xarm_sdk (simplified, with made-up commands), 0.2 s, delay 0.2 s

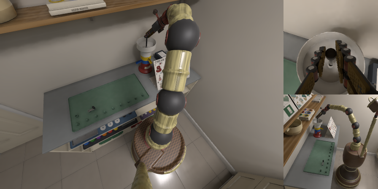R 657 -469 389, 70 9 -71, 14 -99 1, 22. Base. Camera 29 140 817, 40 -35 -85, -66 -75 0
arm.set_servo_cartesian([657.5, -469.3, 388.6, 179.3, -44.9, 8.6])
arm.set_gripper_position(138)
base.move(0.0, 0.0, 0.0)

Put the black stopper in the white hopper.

arm.set_servo_cartesian([657.7, -467.4, 387.6, 179.3, -44.9, 8.6])
arm.set_gripper_position(0)
